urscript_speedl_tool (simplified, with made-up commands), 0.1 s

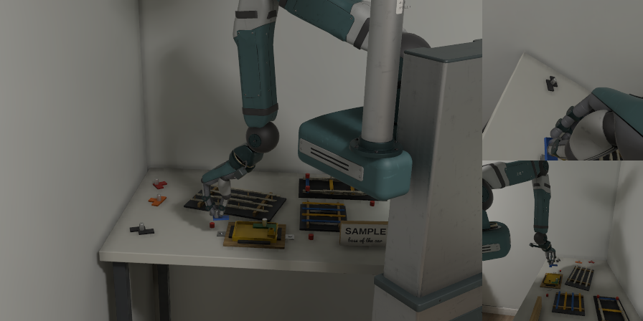R -57 684 1437, -1 100 0, -86 -1 50, 4, tips 15 38 125, 22 56 126, 4 56 126. Camera 768, 0 36 93, 100 0 0

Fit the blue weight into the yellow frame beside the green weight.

speedl(in_tool([-0.116, -0.218, 0.008, -0.04, 0.01, 0.30]), a=5)
rq_move(255)
set_thumb([0.000, 0.000, 0.000])
set_index([0.000, 0.000, 0.000])
set_middle([0.000, 0.000, 0.000])
